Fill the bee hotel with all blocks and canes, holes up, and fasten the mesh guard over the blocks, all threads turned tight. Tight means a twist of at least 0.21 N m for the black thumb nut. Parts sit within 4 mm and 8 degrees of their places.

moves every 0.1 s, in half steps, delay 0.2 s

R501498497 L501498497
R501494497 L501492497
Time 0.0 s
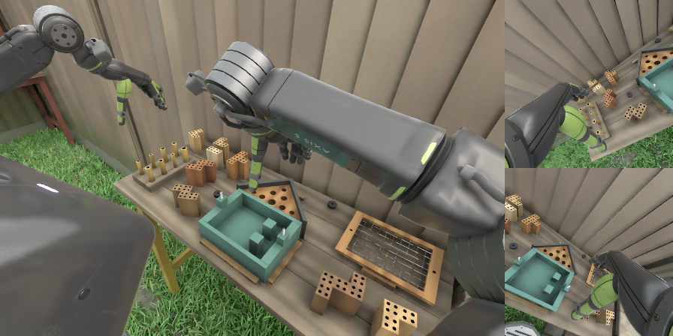C537 R507574341500600501560500580096t515488623i521606624m504606625r487607622l472604602e550542272 L427571393500600500439500421096t515512623i521394624m504394625r487393622l472396602e359555333

R500482496e498484501 L501480497e500486500
R500466496e498468501 L500466496e498472501
R501452497e496456502 L500452496e500460500
R501448497e496454502 L501448497e502454499
R500452496e496456502 L501450497e502454499
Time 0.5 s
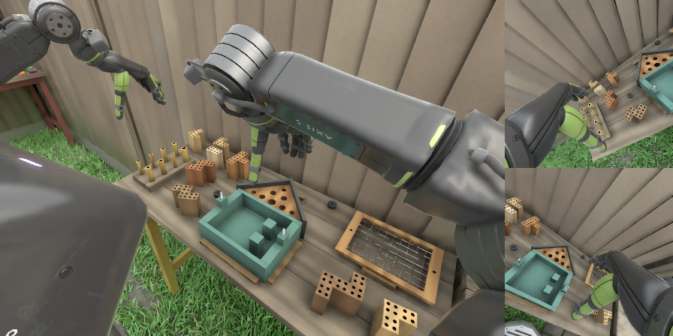C537 R508567341500600501560500580096t515488623i521606624m504606625r487607622l472604602e550536272 L427564393500600500439500420096t515512623i521394624m504394625r487393622l472396602e359549332

R500458496e496458502 L501456497e500460500
R501460497e499462503 L500460496e498466501
R499460498e499460503 L500460496e498466501
R498456496e496458502 L501456497e500460500
R500458496e498460501 L501456497e500462500
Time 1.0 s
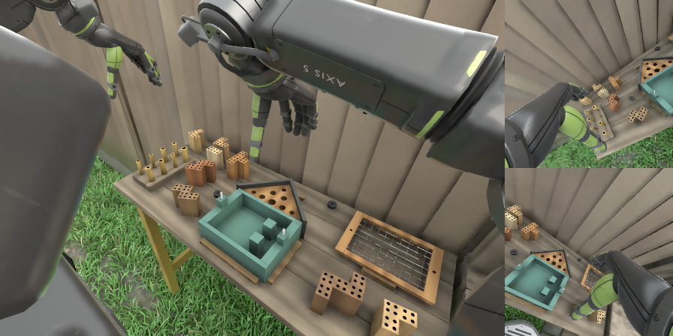C537 R508555341500600501560500580096t515488623i521606624m504606625r487607622l472604602e550524272 L427552393500600500439500420096t515512623i521394624m504394625r487393622l472396602e359537332

R500464496e499464503 L500464496e498468501
R500478496e502470504 L500476496e494478502
hold
R501498497
hold
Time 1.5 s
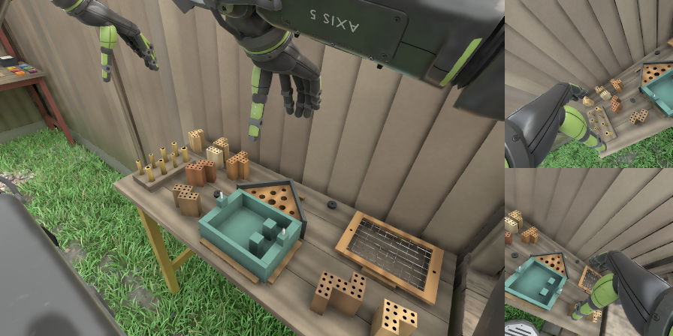C537 R507548341500600501560500580096t515488623i521606624m504606625r487607622l472604602e550516272 L427545393500600500439500421096t515512623i521394624m504394625r487393622l472396602e359529333

hold
L500496496
B500501500
B502507500
B505516500
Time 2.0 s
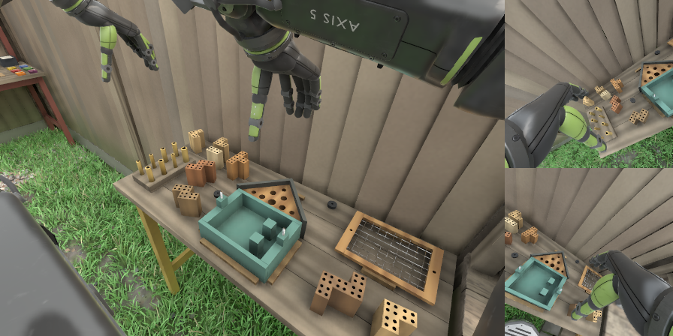C537 R507548341500600501560500580096t515488623i521606624m504606625r487607622l472604602e550516272 L427545393500600500439500420096t515512623i521394624m504394625r487393622l472396602e359530333

B507526500
B509534500
B511541500
B513546501
B514550501
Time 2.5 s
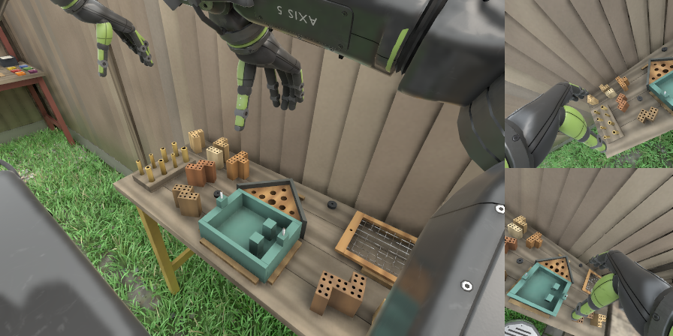C537 R496548356500600501560500580096t515488623i521606624m504606625r487607622l472604602e540516285 L416545408500600500439500420096t515512623i521394624m504394625r487393622l472396602e349530345

B514551500
B514551500
B514549500
B513545500
B511540501
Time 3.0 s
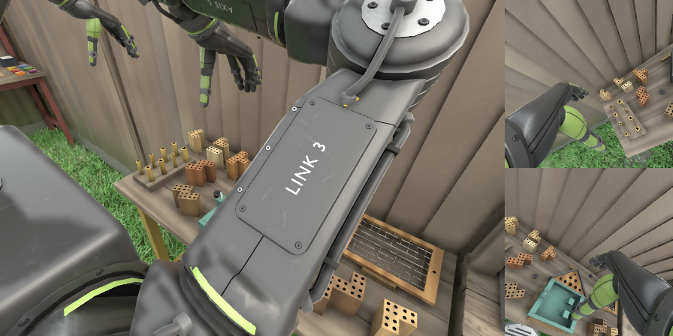C537 R478548379500600500560500580096t515488623i521606624m504606625r487607622l472604602e523516308 L398545431500600500439500420096t515512623i521394624m504394625r487393622l472396602e331530368

B509534501
B507526500
B505517500
B502508500
hold
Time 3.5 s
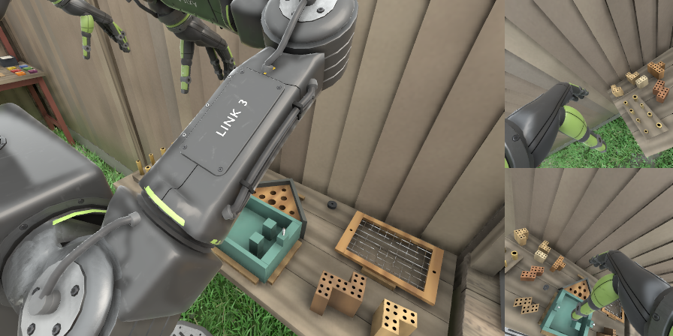C537 R469548391500600500560500580096t515488623i521606624m504606625r487607622l472604602e513516322 L388545443500600499440500420096t515512623i521394624m504394625r487393622l472396602e321529382

hold
hold
hold
hold
hold
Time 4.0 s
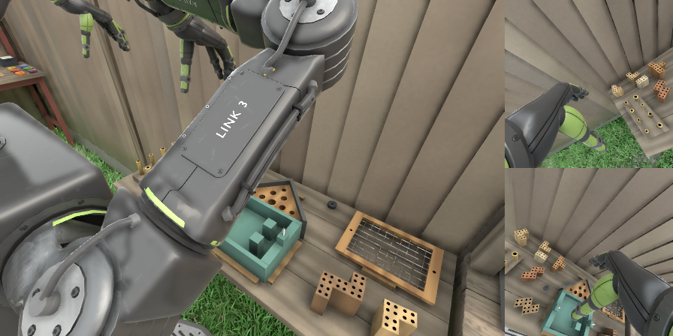C537 R469548390500600501560500580096t515488623i521606624m504606625r487607622l472604602e512516322 L389544442500600500440500420096t515512623i521394624m504394625r487393622l472396602e320529382

hold
hold
L502496495
R500498496 E488510
E467528
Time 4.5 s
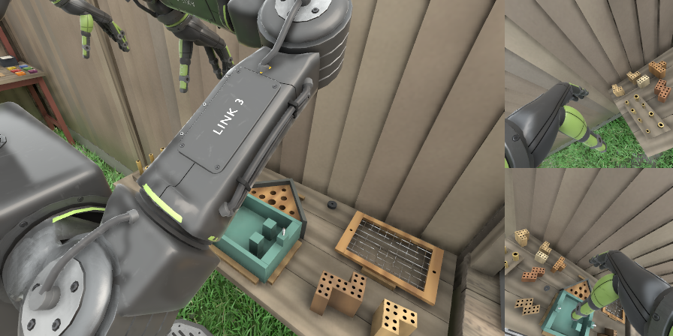C537 R469548391500600501560500580096t515488623i521606624m504606625r487607622l472604602e512516322 L389545443500600500440500420096t515512623i521394624m504394625r487393622l472396602e320529382

E449543
E448544
E465530
hold
hold
